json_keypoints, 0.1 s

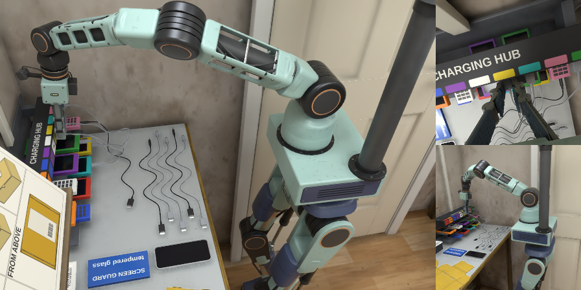R 676 -175 190, 14 0 -99, 4 -100 1, 16. Base. Camera 415 746 929, -15 -73 -67, -98 17 3
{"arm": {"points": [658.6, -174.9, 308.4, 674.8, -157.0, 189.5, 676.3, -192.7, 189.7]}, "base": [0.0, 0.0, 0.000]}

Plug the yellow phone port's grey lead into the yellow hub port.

{"arm": {"points": [656.7, -174.8, 308.4, 672.4, -149.1, 189.5, 674.6, -199.8, 189.7]}}
